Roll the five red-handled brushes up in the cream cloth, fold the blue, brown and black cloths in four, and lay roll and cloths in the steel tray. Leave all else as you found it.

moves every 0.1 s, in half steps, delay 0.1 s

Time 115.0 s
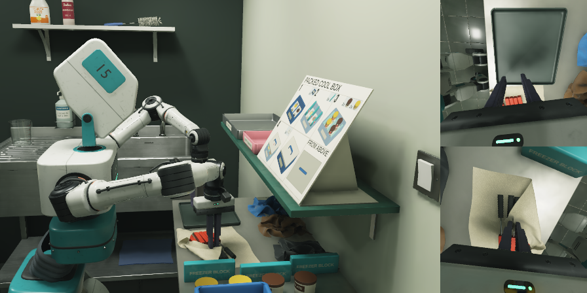C514 R497664569500600500405500469010e474582499 L484649623500600500595500531041e435564678

hold
hold
hold
R500500500500500500495
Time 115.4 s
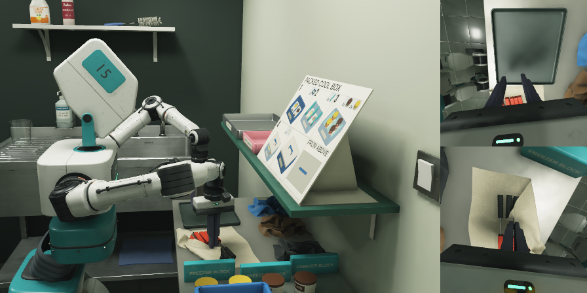C514 R497664569500600500405500469004e474582499 L484649623500600500595500531041e435564678

hold
hold
R498502500
hold
hold
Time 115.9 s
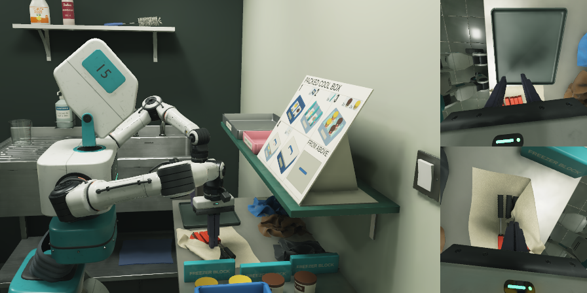C514 R497664569500600500405500469002e474582499 L484649623500600500595500531041e435564678

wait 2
R500496500500502500500
R500490498500504500500
R499486496500506500500
R499484496500506500500
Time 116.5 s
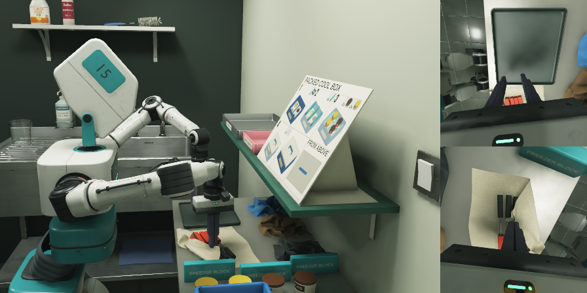C514 R497663568500600500404500470002e473581499 L484649623500600500595500531041e435564678

R499484496500506500500
R499486494500508500500
R498490488500516500500
R497494484500524500500e491486486
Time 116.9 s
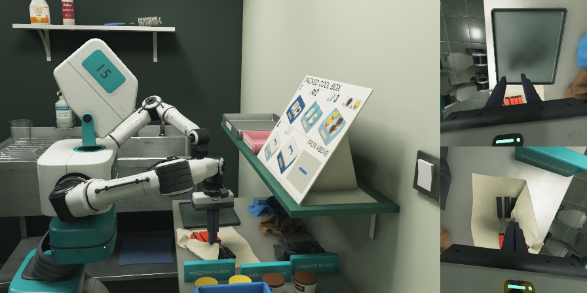C514 R497660567500600500403500475002e473579497 L484649623500600500595500531041e435564678

R494496481500528502500
R492496479500528502500
R491496475500528500500
R491496475500526500500
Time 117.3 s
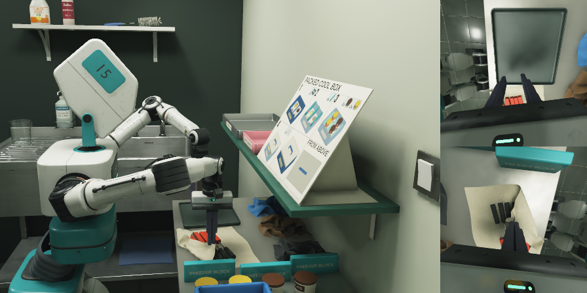C514 R495659563500600500400500497002e470577492 L484649623500600500595500531041e435564678

R489498476500526500500
R489500478500528500500
R490500480498526500500
R488502482498522500500
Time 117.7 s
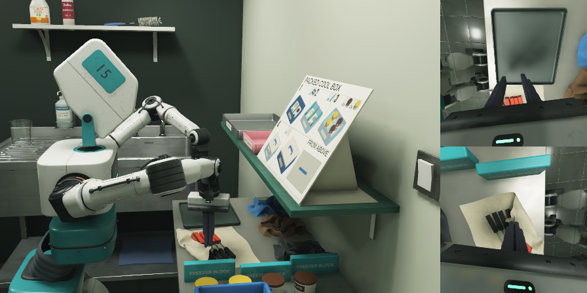C514 R493658558500600500401500515002e468576488 L484649623500600500595500531041e435564678

R486504482500522500500
R486504482500522500500
R487504484500522500500
R487506486500522500500
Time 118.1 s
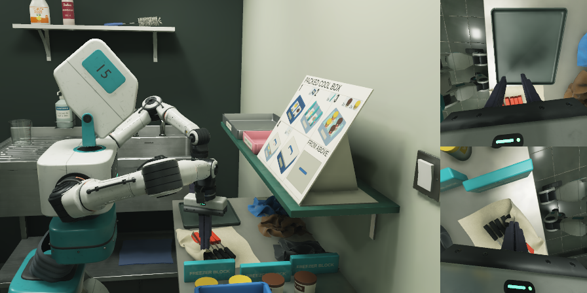C514 R491659554500600500405500532002e467576485 L484649623500600500595500531041e435564678

R487506486500522500500
R489506488500522500500
R492504491500522502500e492490493
R495502495500520502500e496492499
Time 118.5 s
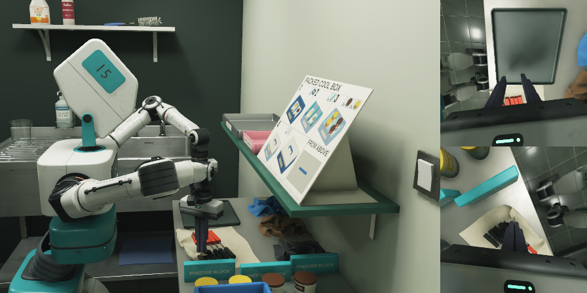C514 R488660551500600500412500547002e465576482 L484649623500600500595500531041e435564678

R498500498500512500500
hold
R500500500
hold
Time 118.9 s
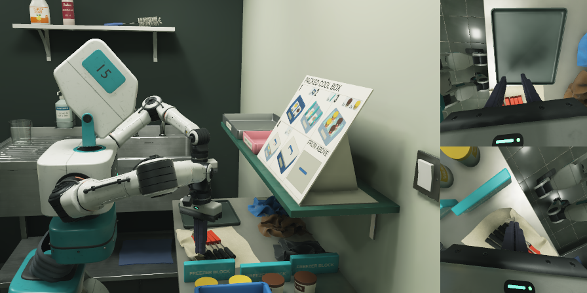C514 R487660551500600500417500555002e464574481 L484649623500600500595500531041e435564678

hold
R498500498508502500500 L505500493496498499500
R498500498517502503500 L509502486493498497503
R495498497521500504500 L512502481491498498500
R495498497521500504500 L516502478491500498504
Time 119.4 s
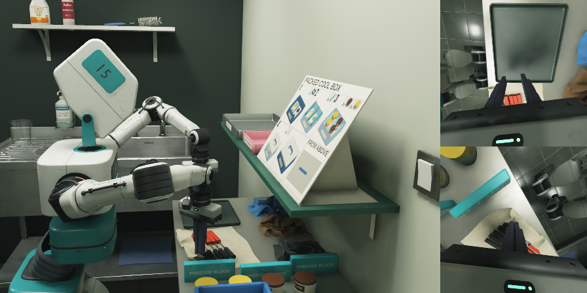C514 R487660550499600508417494556002e463576477 L485649621501600497595500532042e435565678

R495500497521500502500 L517502476491500496500
R495500497521500502500 L519500474491498496500
R495498497519500504500 L519502472491498498500
R498498498519500504500 L518502470491500498500
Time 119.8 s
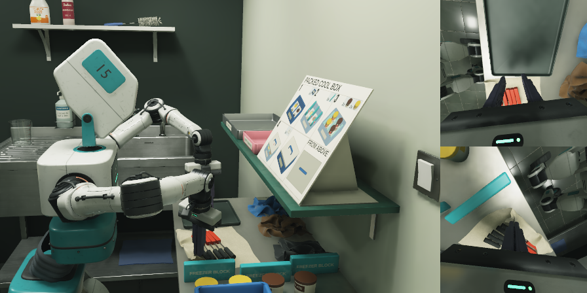C514 R486660550497597524417484554002e458582467 L489649616504599490594500533045e437566677

L517504466491500496500
L518504461491498496503
R500500500500500500500 L520504457491498498500
L518504451491500498504e517500474
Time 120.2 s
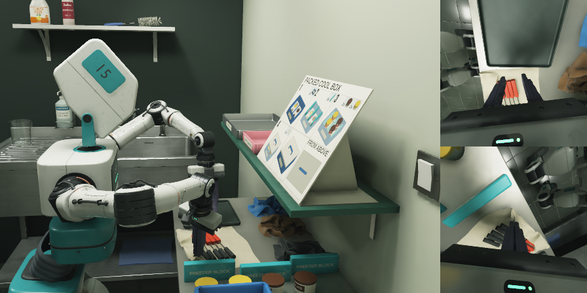C514 R486660550496595530418480553002e455585463 L493650608506598484594500534045e440568675

L519506445491500496500
L521506443491498496500
L521508443491498496500
L518508441491500496500
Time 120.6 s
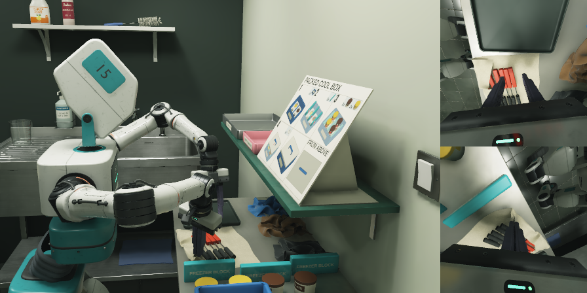C514 R486660549496595530418479553002e455585462 L498652595508597477594500535049e445570667

L518508441491500496500
L519512443491498498500
L521520443491498498503
L522528440493498497500
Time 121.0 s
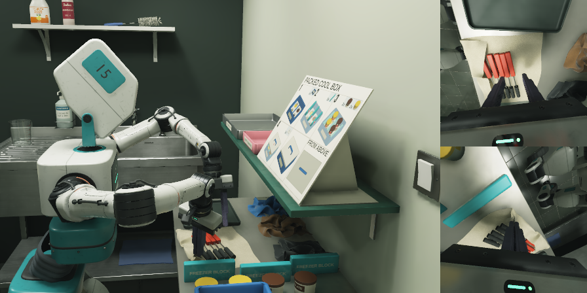C514 R486660549496595530418480553002e455585462 L502654584510595472594500535049e449572662

L518530447495498497500
L514528460495498497500
L508516480
L503506493
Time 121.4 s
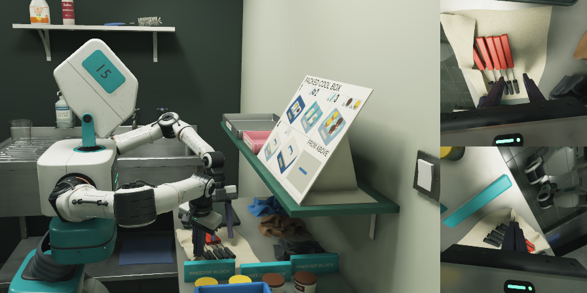C514 R486660549496595530417480553002e455585462 L505660574512594468593500536052e454577654

hold
hold
L500502502
L502506502
L502510500
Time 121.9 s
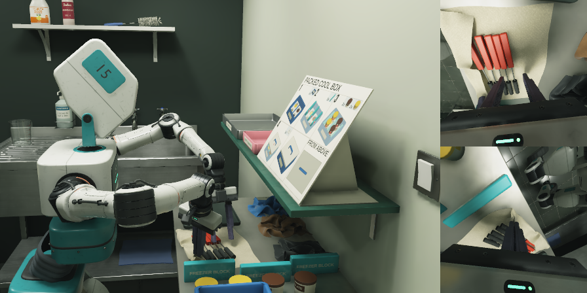C514 R486660549496595530418479553002e455585462 L505661573512594468593500536052e454578653

L502510500
L502510500
L500512500
L500512500
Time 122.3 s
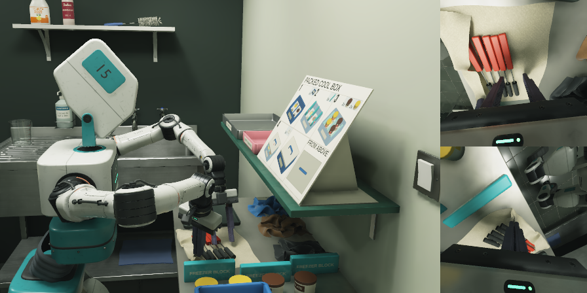C514 R486660549496595530418479553002e455585462 L506663573512594468593500536052e455579653

L500512500
L500508500
L500506500
L498504500
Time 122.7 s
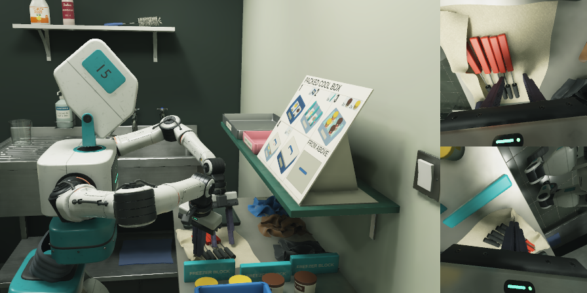C514 R486660549496595530418479553002e455585462 L506665573512594468593500536052e455580653

L498502498500502500500
L496500499e499494496
L493500497500502500500
L491498496500502500500
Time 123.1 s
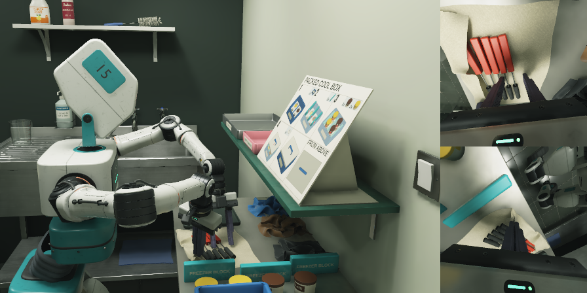C514 R486660549496595530418479553002e455585462 L505666573512594468594500535052e455580653

L491498496500502500500
L491500496500502500500
L491500496500504500500
L493500495
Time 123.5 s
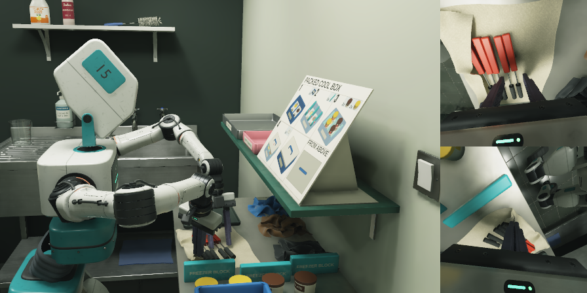C514 R486660549496595530418479553002e455585462 L503665572511594468594500533052e455579653

L493500497500502500500
L493500497500502500500
L496500499500502500500
hold
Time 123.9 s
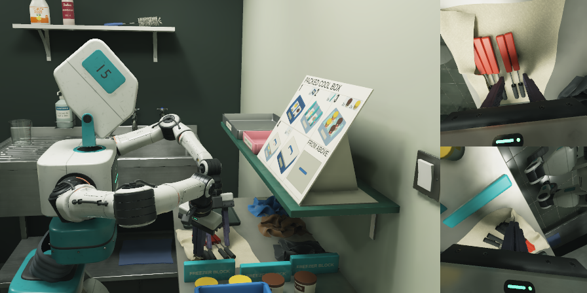C514 R486660549496595530418479553002e455585462 L502665572511594468595500532052e455579653

hold
hold
L503500505
L504500511500498500500
L505500513500496500500
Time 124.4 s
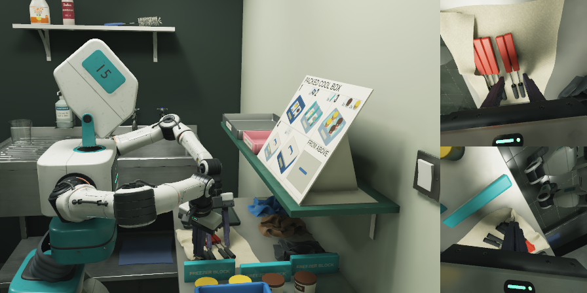C514 R486660549496595530418479553002e455585462 L502665572511594468595500532052e455579653

L505500513500496500500
L501500516
L497500517
L493500518
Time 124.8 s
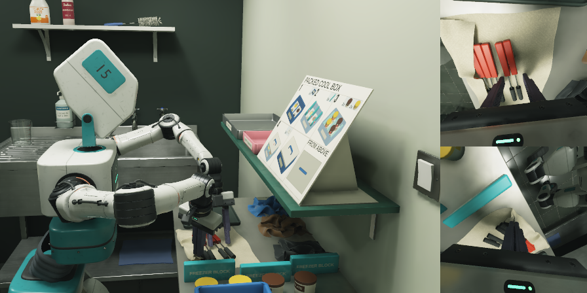C514 R486660549496595530418479553002e455585462 L502665576512594468594500534052e454579655

L493500518
L495500517
L495500517
L495500517
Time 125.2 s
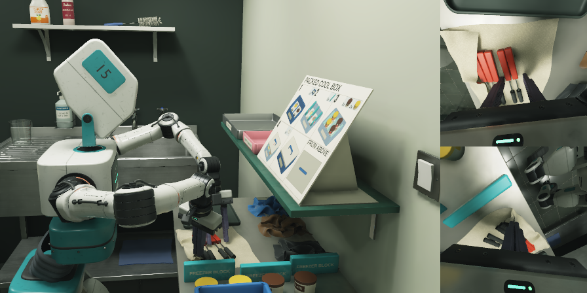C514 R486660549496595530418479553002e455585462 L501665580512594468594500534052e452578660

L493500518
L493500518
L495500517500500500496
L494500509
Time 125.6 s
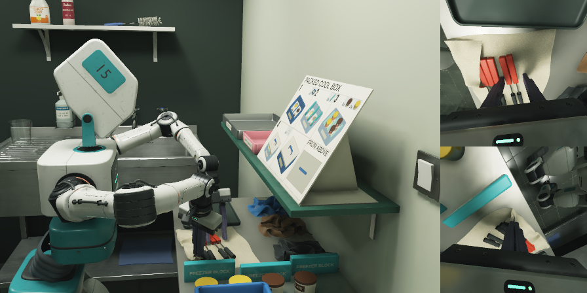C514 R486660549496595530418479553002e455585462 L500665583512594468594500534052e451578662

L495500503500500500491
L496500499
L496502499500500502495
L495500497
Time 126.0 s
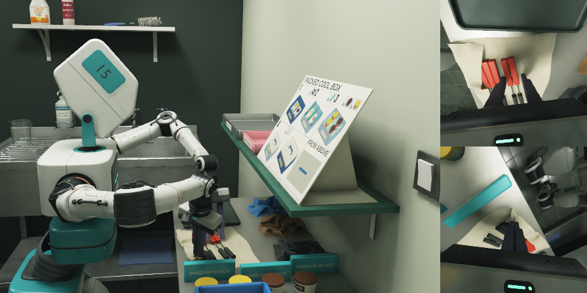C514 R486660549496595530418479553002e455585462 L499665584512594468594500534038e450577664

L495500497500500500495
L493500497
hold
hold
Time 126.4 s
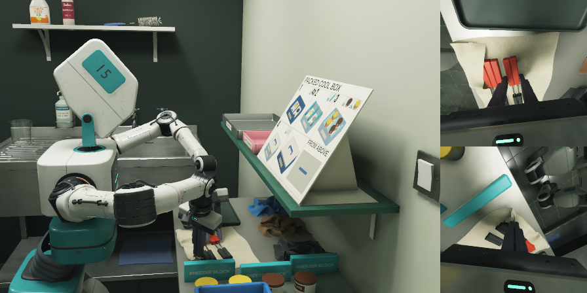C514 R486660549496595530418479553002e455585462 L498665583512594468594500534033e450577664

L500500500
L500500500500500500495
hold
hold
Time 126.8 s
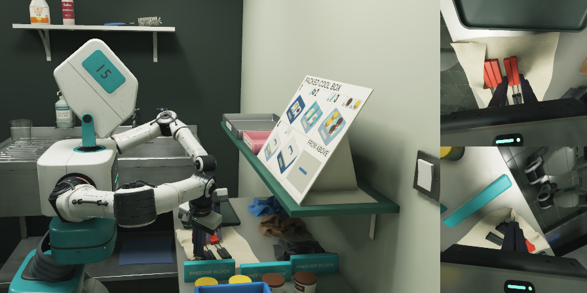C514 R486660549496595530418479553002e455585462 L498665583512594468594500534031e450577664

hold
L500500500500500500491
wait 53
L500492500
L498484498
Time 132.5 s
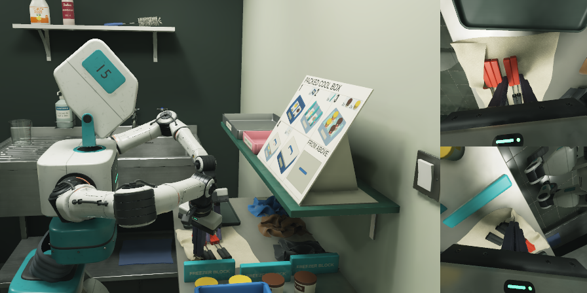C514 R486660549496595530418479553002e455585462 L498665583512594468594500534031e450577664

L498478498
L500478500
L500482500
L498486500
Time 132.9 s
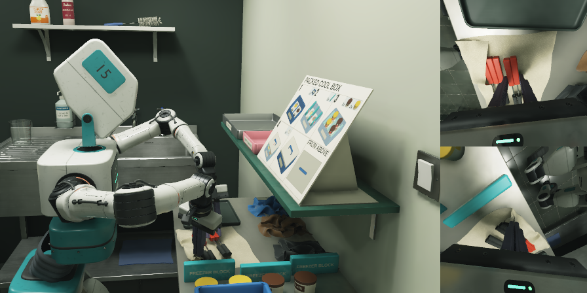C514 R486660549496595530418479553002e455585462 L497661583512594468594500534031e449575664

L491492498
L485496495500502500500
L478498492e494486499
L472498492500502500500e494484499
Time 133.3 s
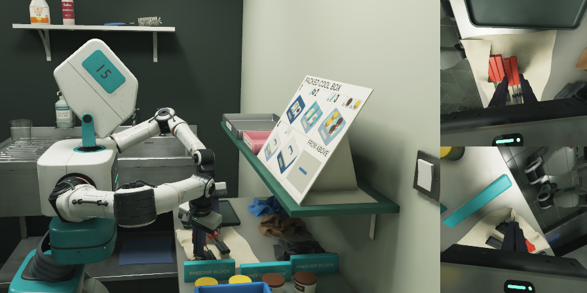C514 R486660549496595530418479553002e455585462 L496659583511594468594500533031e449574664

L465500489500504500500e494486501
L465500491e494488501
L472500492e494492501
L478500494498502502500e496496501
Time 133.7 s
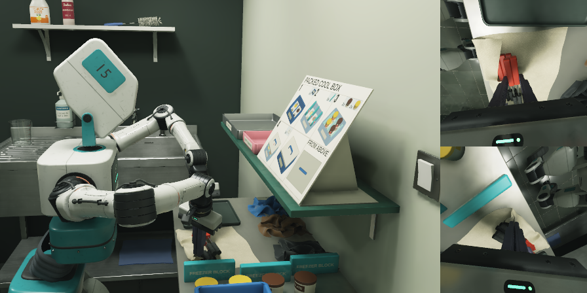C514 R486660549496595530418479553002e455585462 L489659581511594468595499531031e447571664

L487504497e498498500
L493506497500502500500e502500500
L495508497
L496506499
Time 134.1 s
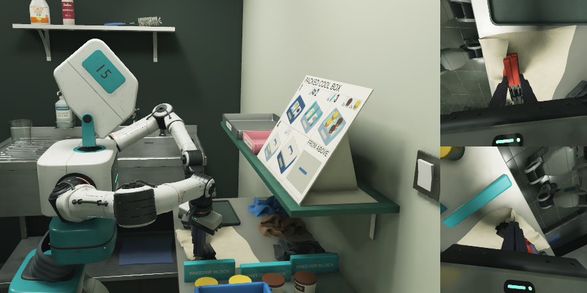C514 R486660549496595530417479553002e455585462 L486660580510594467595500530031e447570664

L498506500
hold
hold
hold
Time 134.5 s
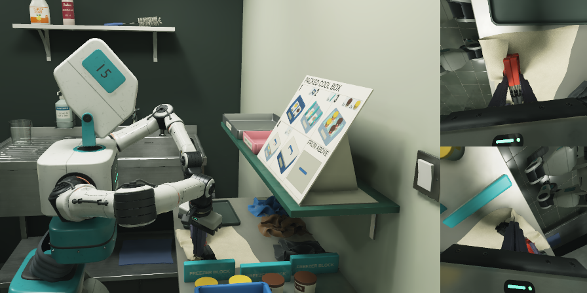C514 R486660549496595530418479553002e455585462 L485661579510594467595500530031e447570664

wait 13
L500502500500500500508
hold
L500502500500500500510
L500500500500500500504
hold
hold
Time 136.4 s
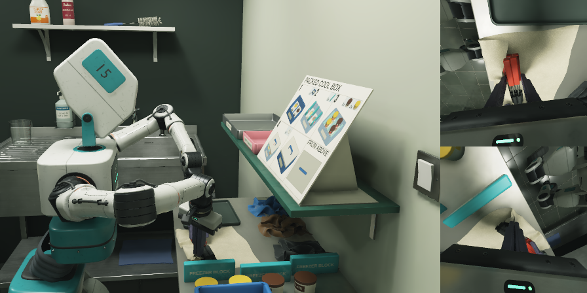C514 R486660549496595530418479553002e455585462 L485661579510594468595500530041e447570664

hold
hold
L500500500500500500507
hold
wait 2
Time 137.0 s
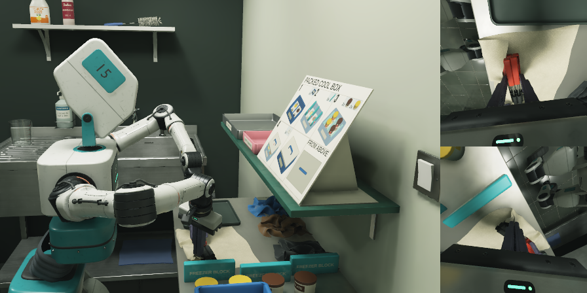C514 R486660549496595530418479553002e455585462 L485661579510594468595500530042e447570664

hold
L498492502504500501500
L497482507507500503500
L496472511509500502500
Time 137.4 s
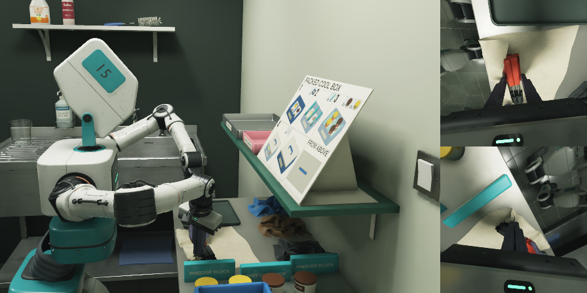C514 R486660549496595530418479553002e455585462 L485660580510595469595500530042e447569663

L497466515509500502500
L497468513509500502500
L498474511509500502500
L497486505
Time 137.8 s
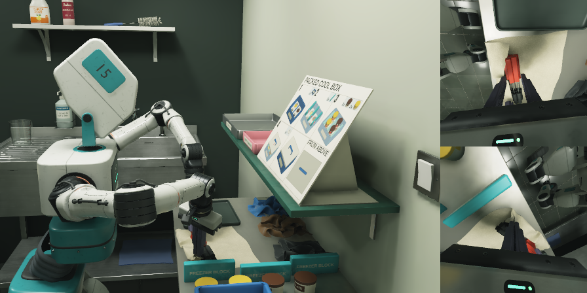C514 R486660549496595530418479553002e455585462 L484653583508597475595500530042e445565662

hold
hold
hold
L491502514507506503500
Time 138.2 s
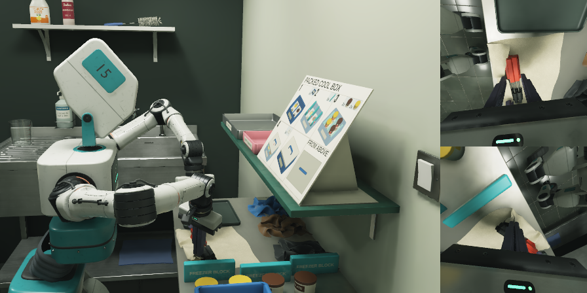C514 R486660549496595530418479553002e455585462 L484652583507597477595500530042e445565662

L481506528513512503497
L476506540517512503500
L471508547517512503500
L469510547517512503500
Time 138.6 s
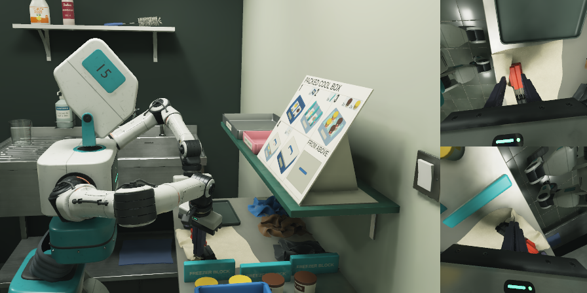C514 R486660549496595530417479553002e455585462 L479654591504599487598499521042e444564663

L470510543517512505500e490488502
L476506534515514505497e494488493
L484504522515512503500e499492486
L492502512511506502500
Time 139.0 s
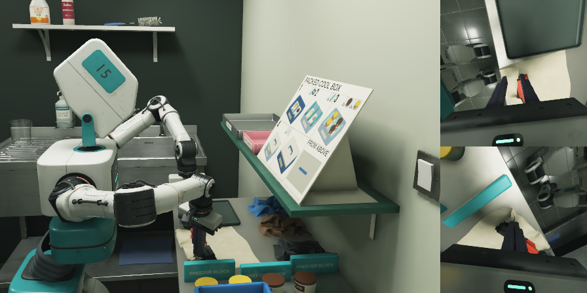C514 R486660549496595530418479553002e455585462 L474655598501600497599500513036e442562664

L497500505504502501500
hold
hold
L502512500500504500500
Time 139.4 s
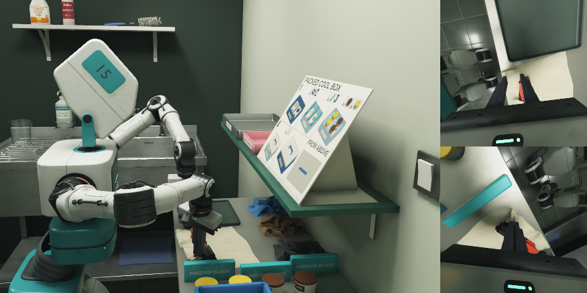C514 R486660549496595530418479553002e455585462 L473655599500600500599500511036e443562662

L504522501500508500500
L504526501500510500500
L502526502500508500500
L500524502
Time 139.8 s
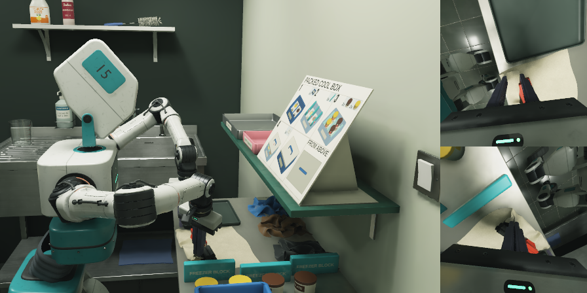C514 R486660549496595530418479553002e455585462 L474660599500600500600500505036e444564662

L500518502500502500500
L500516500
L500514500
L500512500
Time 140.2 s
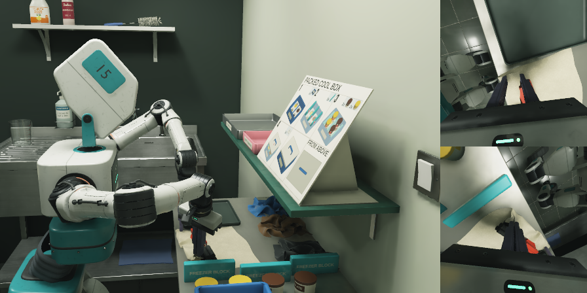C514 R486660549496595530418479553002e455585462 L474664599500600500600500504036e446566662

L500510500500500500497
L500508500
L500506500
L500502500500500500496
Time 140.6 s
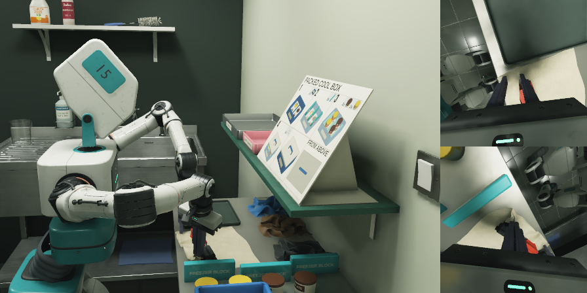C514 R486660549496595530418479553002e455585462 L474666599500600500600500504033e446567662

hold
L500500498500500500497
hold
L500500500
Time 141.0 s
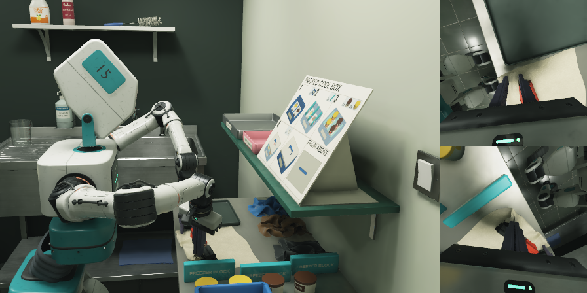C514 R486660549496595530418479553002e455585462 L474666599500600500600500504029e446567661

L500500500500500500496
hold
hold
hold
L500500500500500500495
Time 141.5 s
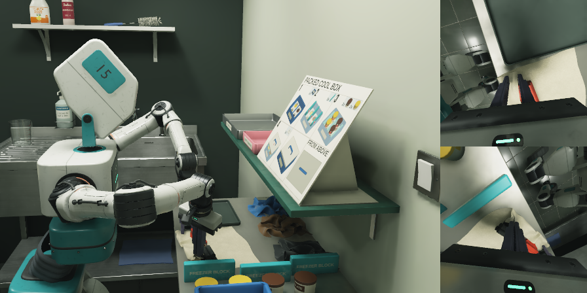C514 R486660549496595530418479553002e455585462 L474666599500600500600500504025e446567661

hold
L498500500
hold
hold
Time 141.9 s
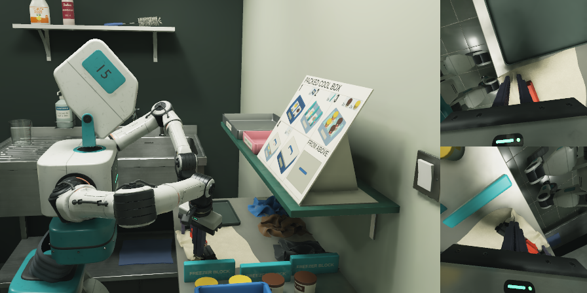C514 R486660549496595530418479553002e455585462 L474666599500600500600500504020e446567661

L500500500500500500495
hold
hold
hold
L500500500500500500495
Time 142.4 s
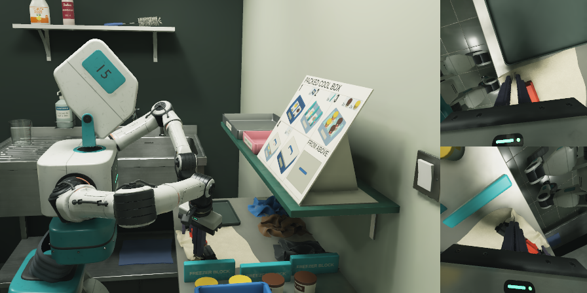C514 R486660549496595530418479553002e455585462 L474666599500600500600500504015e446567661

hold
L500500500500500500496
hold
L498500500500500500495
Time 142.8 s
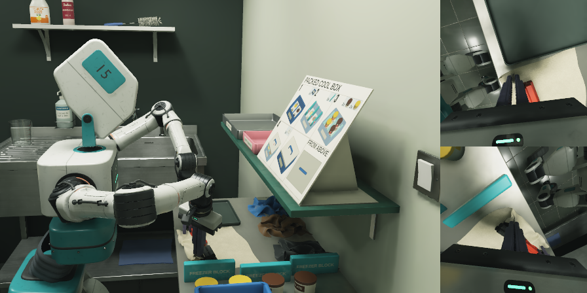C514 R486660549496595530418479553002e455585462 L474666599500600500600500504009e446567661

L498500500500500500495
hold
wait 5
R498496500 L498494500
R498494498 L496488501
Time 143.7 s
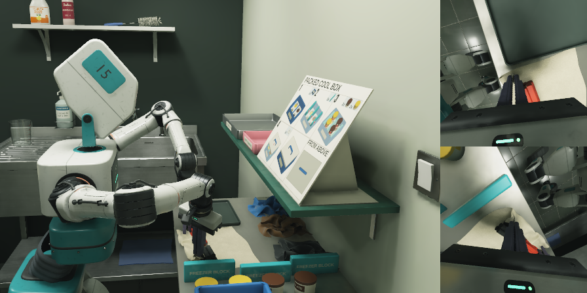C514 R486660549496595530418479553002e455585462 L473666599500600500600500504007e446567662

R497492496 L494484499
R498490498 L494482501
R498490498 L496480501
R498490498 L496480501
